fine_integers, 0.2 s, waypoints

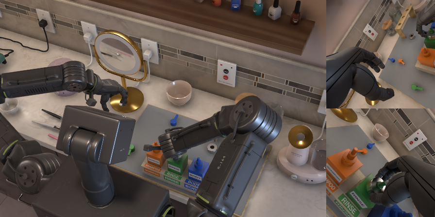R 426 5 994, -1 0 -100, 97 23 -1, 28, tips 13 19 104, 20 60 105, 5 59 105, -8 35 47, -18 35 43. L 425 218 1129, 0 0 -100, -86 50 0, 44, tips 13 -11 105, 20 -67 106, 5 -67 105, -8 -34 56, -18 -33 49. Base. Camera -331 -415 2192, 57 34 -75, 46 -89 -6
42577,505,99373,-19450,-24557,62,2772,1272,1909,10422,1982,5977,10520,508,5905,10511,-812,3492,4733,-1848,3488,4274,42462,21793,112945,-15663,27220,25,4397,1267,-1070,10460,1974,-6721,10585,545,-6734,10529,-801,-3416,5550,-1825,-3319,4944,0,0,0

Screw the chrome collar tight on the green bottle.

42486,683,99373,-25265,-18719,14,1400,1520,4011,9816,1893,4946,10224,485,4786,10119,-817,3520,4706,-1833,3486,4240,42475,21908,112932,-15855,27076,28,4430,1278,-1018,10455,2065,-6785,10580,549,-6729,10533,-800,-3418,5562,-1813,-3320,4950,-36,34,-1
